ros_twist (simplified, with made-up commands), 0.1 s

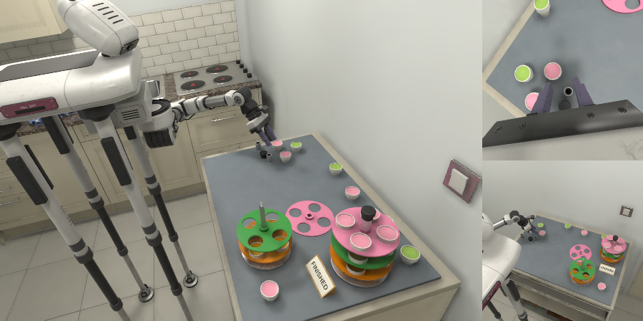R 675 35 123, 39 -39 -84, -70 -71 0, 40. Base. Camera 372 -1018 808, 12 81 -58, 97 -23 -11

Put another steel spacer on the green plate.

twist: {linear: {x: -0.039, y: 0.221, z: -0.096}, angular: {x: 0.00, y: 0.00, z: 0.00}}
gripper: {position: 0.040}
cmd_vel: {linear: {x: 0.000, y: 0.000}, angular: {z: 0.00}}
